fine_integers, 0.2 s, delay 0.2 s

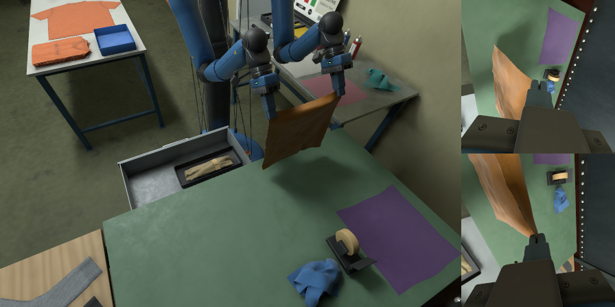R 592 -108 487, 62 1 -79, 79 -1 62, 2. L 594 172 490, 62 0 -79, 79 -1 62, 2. Base. Camera 1055 -480 1007, -56 28 -78, 43 90 2
59188,-10793,48725,18455,18347,6471,193,59386,17217,49001,18461,18307,6418,192,0,0,0

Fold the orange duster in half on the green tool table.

59574,-9221,48662,18385,18352,6258,48,59771,18790,48515,18389,18314,6199,29,2368,9539,6
